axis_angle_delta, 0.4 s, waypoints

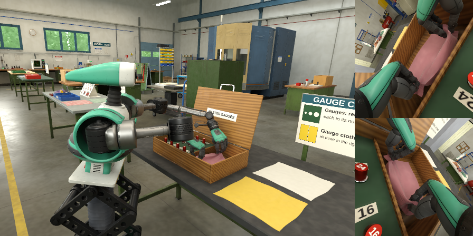R 467 127 52, 4 -5 -100, 97 -25 5, 0, tips 16 33 124, 21 47 125, 7 45 125, -13 47 122, -27 49 109. L 608 230 53, 18 5 -98, -23 97 0, 0, tips 14 -39 122, 22 -44 124, 3 -46 125, -13 -47 122, -28 -49 110. Base. Camera 261 -986 573, 7 97 -25, 100 -7 3

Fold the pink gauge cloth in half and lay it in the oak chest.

right position: -0.1 0.1 1.2; rotation: 0.67 0.74 0.01 0.8; thumb: 0.2 2.5 -1.0; index: -0.2 -1.6 -0.7; middle: -0.1 -0.6 -0.3; ring: 0.0 0.1 0.0; little: 0.0 0.0 0.0
left position: 0.0 0.1 1.2; rotation: 0.69 0.72 -0.05 0.2; thumb: 0.4 -2.0 -0.9; index: -0.3 1.3 -0.6; middle: 0.3 0.7 -0.4; ring: 0.0 0.0 0.0; little: 0.0 0.0 0.0
base: 0.0 0.0 0.0
